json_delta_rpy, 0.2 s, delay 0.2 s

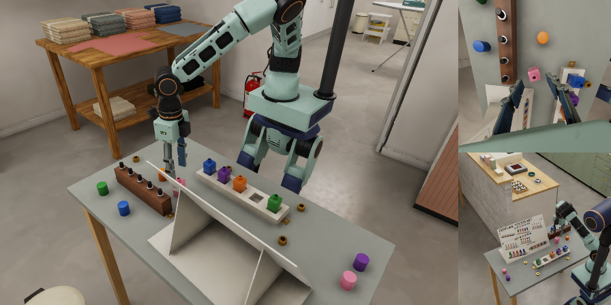R 535 -49 121, -1 0 -100, -94 -34 0, 58. Base. Camera 994 540 701, -63 -52 -58, -65 76 2

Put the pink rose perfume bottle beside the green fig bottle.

{"arm": {"position": {"x": 0.0, "y": -0.7, "z": -1.5}}}
